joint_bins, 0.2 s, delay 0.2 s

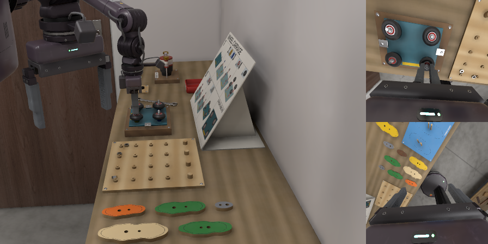R joints 157 54 -140 128 -77 32 -161, 373 -261 312, 0 0 -100, -74 -68 0, 110. L joints 97 79 -120 113 -67 -8 -48, 368 368 66, 0 0 -100, 17 -99 0, 12. Torso joints 830. Base. Camera 589 -914 571, -5 92 -39, 100 4 -2

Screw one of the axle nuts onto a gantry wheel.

128 128 128 128 128 128 128 255 127 128 129 128 128 128 50 18 128 128 128 128
